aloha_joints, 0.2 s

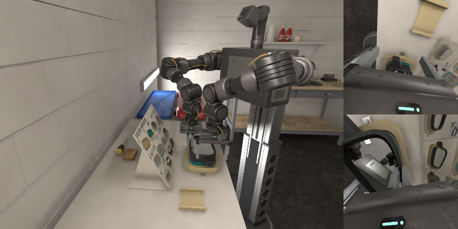R joints 88 -1 -112 99 -68 -5 -49, 430 -10 96, 0 0 -100, 85 -53 0, 9. L joints 100 27 -119 117 -64 -3 57, 451 201 147, 1 0 -100, 87 -49 1, 110. Torso joints 887. Base. Camera 941 802 625, -41 -84 -35, -90 44 0
[1.741, 0.474, -2.079, 2.043, -1.117, -0.060, 1.000, 1.00, 1.544, -0.017, -1.960, 1.728, -1.192, -0.087, -0.853, 0.08, 0.887, 0.000, 0.000, 0.000]

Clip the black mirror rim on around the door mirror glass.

[1.741, 0.474, -2.079, 2.043, -1.117, -0.060, 1.000, 1.00, 1.542, -0.018, -1.961, 1.728, -1.191, -0.090, -0.852, 0.19, 0.886, 0.000, 0.000, 0.000]
